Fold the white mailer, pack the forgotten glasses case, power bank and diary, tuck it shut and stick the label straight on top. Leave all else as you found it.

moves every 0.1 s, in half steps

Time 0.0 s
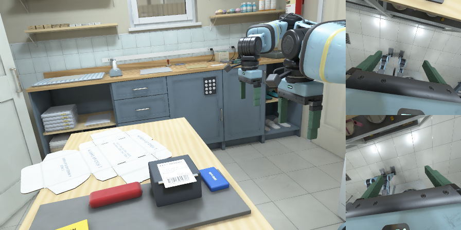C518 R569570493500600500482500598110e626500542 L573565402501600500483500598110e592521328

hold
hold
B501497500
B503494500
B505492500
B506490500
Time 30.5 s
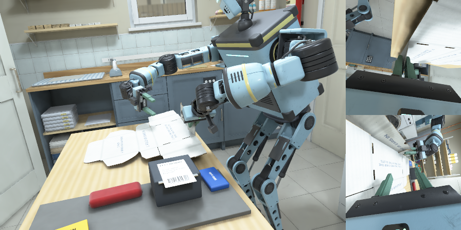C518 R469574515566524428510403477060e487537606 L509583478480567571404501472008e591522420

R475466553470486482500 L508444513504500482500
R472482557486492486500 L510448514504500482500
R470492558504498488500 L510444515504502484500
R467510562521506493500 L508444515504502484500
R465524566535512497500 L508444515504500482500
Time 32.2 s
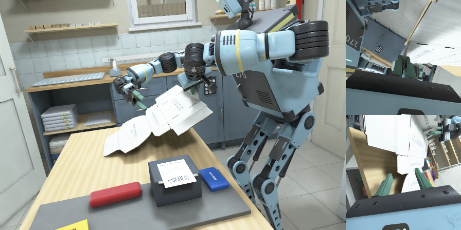C518 R455577542562534429496411454060e486535616 L513553486500565576409531473008e587510423

R529538464465520493500e507544551
R533536452461522491500e509554538 L500500500500500498500
R526518443465520491500e511550512
R523504437469516492500
R523502438475512494500
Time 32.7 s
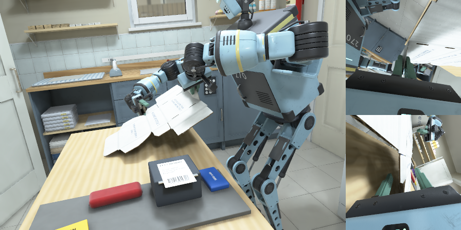C518 R463583527550504413484402487060e489548622 L513553485501565576409532474008e587511423

R517498450480508495500
R511498463486506496460
R505500480492504499460
R503500494498502500460
R500500500500502500461
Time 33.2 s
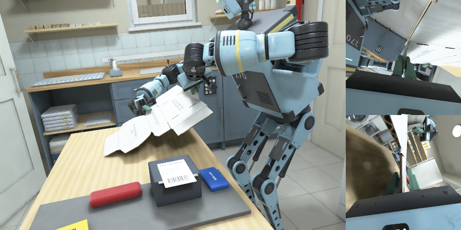C518 R466583520546495411482402496017e490553618 L513553486501565576409532474008e587511423

hold
hold
L500500500502500500540
L500498500502500500540
L500500500500500500540
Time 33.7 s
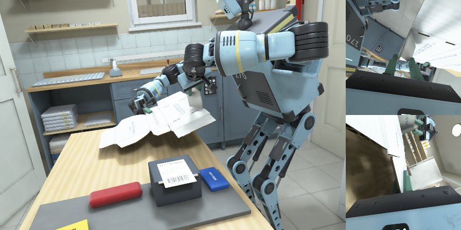C518 R465583520545495411481402496003e490553619 L513553486501565576409532474039e587511423

L500500500500500500531
hold
R500498500 L500500500
L499496496
L494474473
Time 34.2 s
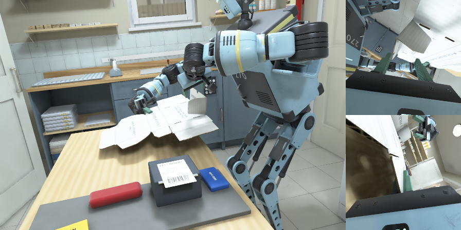C518 R465583520546496411482402495003e490553619 L513552485501565576409532474063e587511423

R498498500500500502500 L489452448e504500499
R486496502496500516500 L487442436e500500500
R473496502491500533500 L487448434500500500460e494494503
R471498502488500541500 L482460423500500500460e489490507
R479500503488500541500 L482482413500502502460e483496508
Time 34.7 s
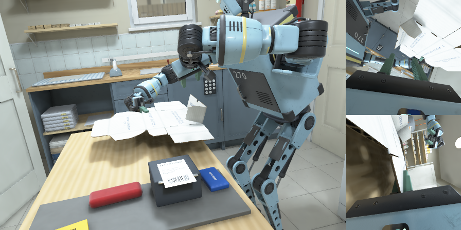C518 R461583521547502412506400501003e490551616 L509540465501565576409532474039e586509423

R487502504490502541500 L482498423497510508460
R490500503491502539500 L485510446494516515468
R491502505489500539500 L486522472491524525500
R493502505488500541500 L487532488487532535500
R497504504490502541500 L486538496487534537500
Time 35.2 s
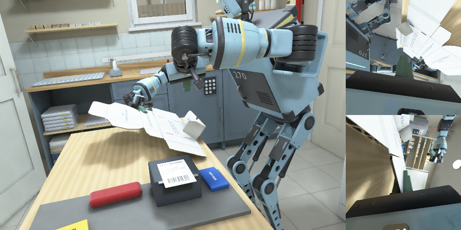C518 R458583522543511411543411510003e489550618 L505545455501571571401509493000e581511425

R499506504490502541500 L488536498487534537500
R501510504490500541500e499492520 L488536498487536537500
R505514505490500543500 L486534498487536537500
R510514503488500543500 L486534498487534537500e502506498
R511514506486500543500 L486536498487534537500
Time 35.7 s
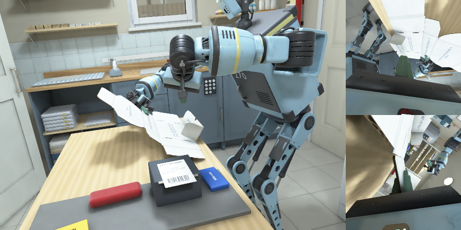C518 R459586523537518409573434517004e489549625 L502554454498579562406477526000e580515425

R513510506484500542500 L486534498487534537500
R513510508482502542500 L486534498487534537500
R513508508482502542500 L486534496487534537500
R513504506484502542500 L486534498487536537500
R515502506484504540500 L486534498487536537500
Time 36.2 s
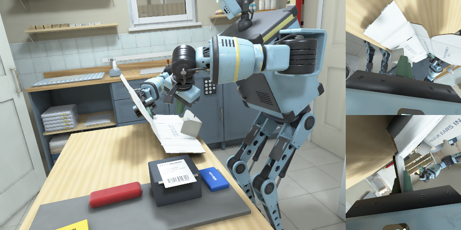C518 R463588525529518406592469522003e492553633 L498564454489583554433453558000e581519424

R515504506482504540500 L484534498487534537500
R515504508482504542500 L484532498487534537500e509514495
R513502506485504538500 L486532498487534537500e509514495
R510500503489502523500 L486532498487534539500e513518494
R504498501495500509500 L486532498487532535500
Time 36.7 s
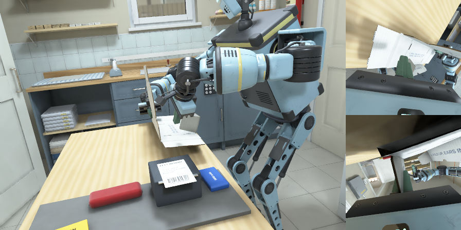C518 R466589526521514403598499521003e496558640 L494573453477584550474445580000e583524423

R500500500 L492520499493520521500
L496506501
hold
L500500500
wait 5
L502498500
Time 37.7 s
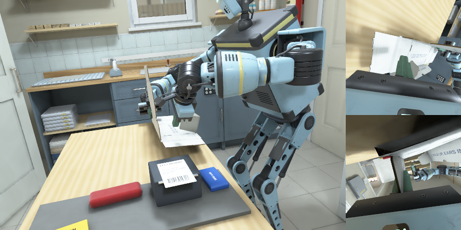C518 R466588526521514403598499521003e496558641 L493574453475583550482445582000e584526423

hold
hold
hold
L469510494502508498500
L439518488505514495500
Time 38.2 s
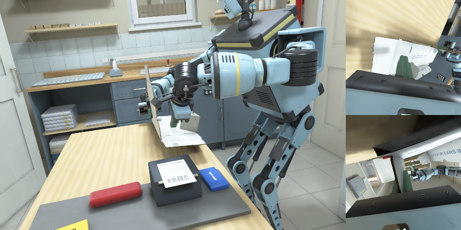C518 R467588526521514403598500521003e496558640 L490575452477583552484445582000e581527424

L431522489507514493500
L439518490505512495500
L452518499505510497500
L463518519502506498500
L475520535
